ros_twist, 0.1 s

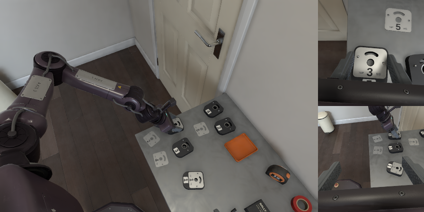R 378 -94 289, -1 87 -50, 100 0 -2, 110. L 537 291 32, 58 -6 -81, -10 -100 0, 59. Camera 313 -88 865, 20 50 -84, 90 -44 -5

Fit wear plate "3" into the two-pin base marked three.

right_twist: {linear: {x: 0.000, y: 0.000, z: 0.000}, angular: {x: 0.00, y: 0.00, z: 0.00}}
right_gripper: {position: 0.110}
left_twist: {linear: {x: 0.002, y: 0.001, z: 0.035}, angular: {x: 0.00, y: 0.00, z: 0.00}}
left_gripper: {position: 0.045}
